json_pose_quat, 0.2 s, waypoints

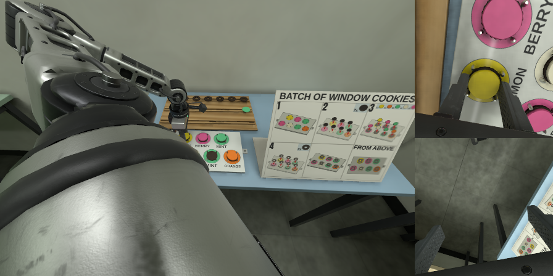R 305 -152 400, 0 0 -100, 0 100 0, 110. L 223 464 30, 0 0 -100, -58 -81 0, 39. Base. Head 57 50. Camera 82 65 499, 35 54 -77, 84 -54 0
{"right": {"position": [0.305, -0.152, 0.400], "rotation": [0.000, 0.000, -1.000, 0.000], "gripper": 0.110}, "left": {"position": [0.223, 0.464, 0.030], "rotation": [0.001, 0.953, -0.304, 0.000], "gripper": 0.039}, "base": [0.000, 0.000, 0.000], "head": [0.995, 0.872]}

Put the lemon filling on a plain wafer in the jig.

{"left": {"position": [0.222, 0.465, 0.029], "rotation": [0.000, 0.953, -0.304, 0.000], "gripper": 0.037}, "head": [0.994, 0.872]}
